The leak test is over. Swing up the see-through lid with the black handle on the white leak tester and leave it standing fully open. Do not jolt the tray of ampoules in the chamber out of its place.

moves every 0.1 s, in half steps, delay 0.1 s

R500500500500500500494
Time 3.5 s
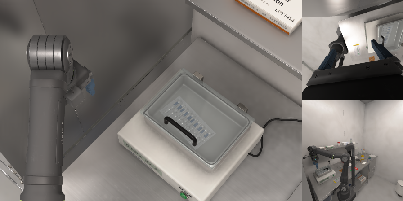C563 R450750370500600500565500576110

R510508500502500498500
R524520499506500494481
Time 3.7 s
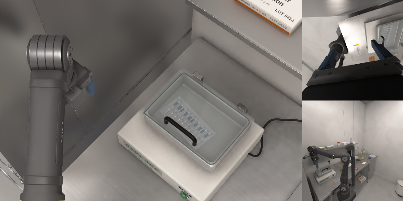C563 R451750370500600500565500576110

R544534496512500488500
R562546495519500485475
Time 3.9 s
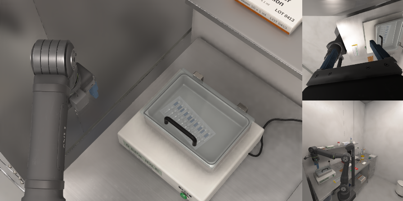C563 R454753370503600503565495576092

R574554493523500481500
R578558495523500479486
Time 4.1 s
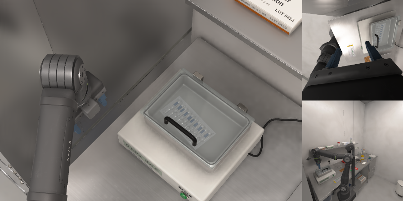C563 R462759370509599511564486575077

R580560495523500479500
R578560495525500479486
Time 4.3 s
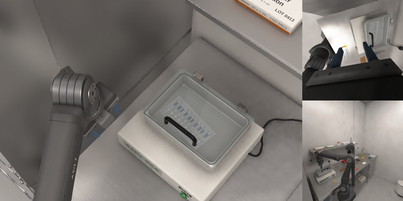C563 R470765369516597520563474574063

R580564495525500477500
R578566497525500477495
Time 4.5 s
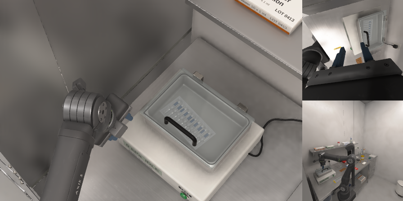C563 R479772369524593529560463571049

R574566501525500479500
R572568503525500479500
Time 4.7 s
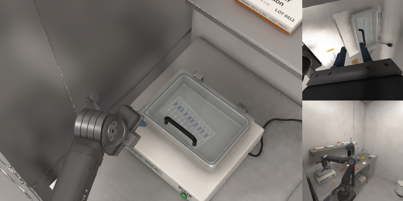C563 R487780369531588537557452567044

R566568507523500479500
R554564508521502481500
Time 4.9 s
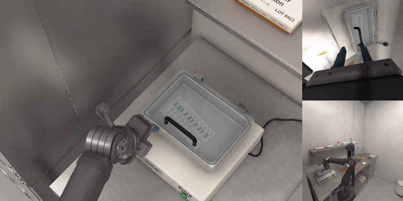C563 R495787370537581545553442562044

R538554510517502485500
R526544511513500486500
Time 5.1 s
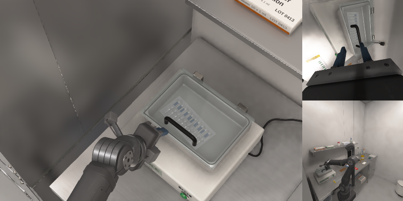C563 R500794371542576550549434557044

R514526509508500492500
hold
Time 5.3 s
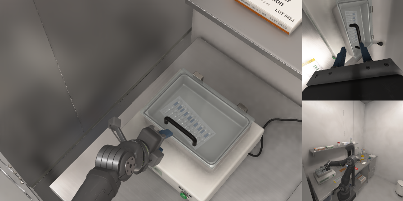C563 R503798372545572553546430555044

R500502500
hold
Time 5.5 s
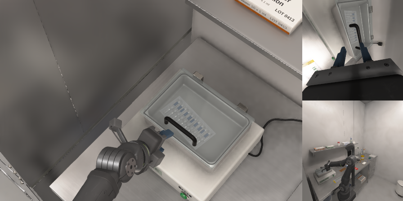C563 R503799372546571554546429554044

hold
R506516504
R514542513
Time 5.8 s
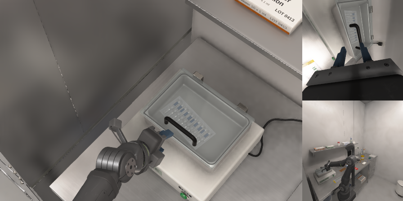C563 R503799372546571554546429554044

R519556521
R523554525
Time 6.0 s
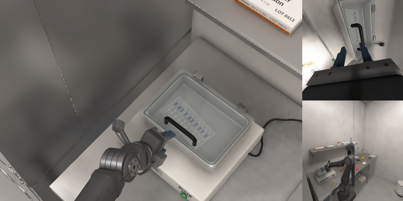C563 R505805374546571554546430554044

R523542523
R517530519
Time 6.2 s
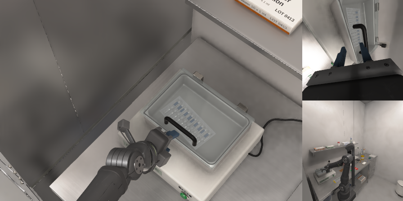C563 R507809376546571554546430554044

R513512517
R510492512
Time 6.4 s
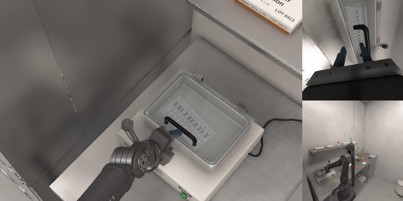C563 R509813379546571554546430554044

R510474510502498498500
R510456512504498496491
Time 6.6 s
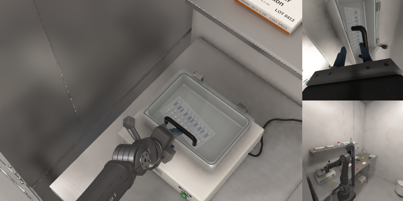C563 R510812380546571554546430554043

R515440517506500494500
R519430523506500494500
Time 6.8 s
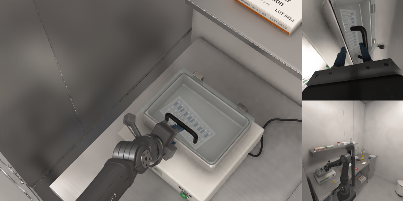C563 R511808381546570555545429554043

R525422529508500494500
R533416537510500492500
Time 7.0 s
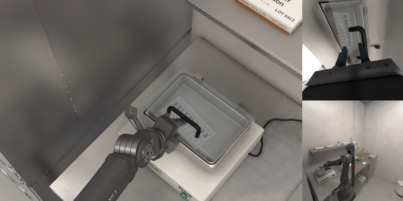C563 R512801383547568556544427552036

R542416548510500490500
R546418554510500490500
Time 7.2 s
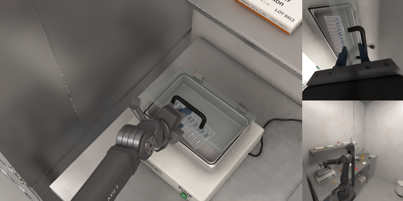C563 R515792386549566557543425550035

R552422560512500490500
R554428562512498490500
